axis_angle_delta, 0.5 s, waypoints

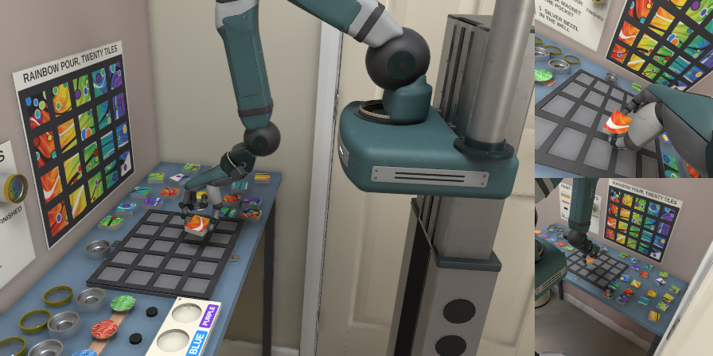R 442 20 79, 10 20 -97, 96 -29 4, 25, tips 15 19 124, 15 74 125, 6 45 63. Base. Camera 227 899 593, 7 -91 -41, -100 -9 2

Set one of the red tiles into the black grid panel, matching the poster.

position: 3.6 11.5 -2.5; rotation: 0.04 -0.06 1.00 14.9; gripper: 1.0; thumb: 0.2 1.1 -0.2; index: 0.1 -1.0 -0.2; middle: 0.0 0.0 0.0
base: 0.0 0.0 0.0
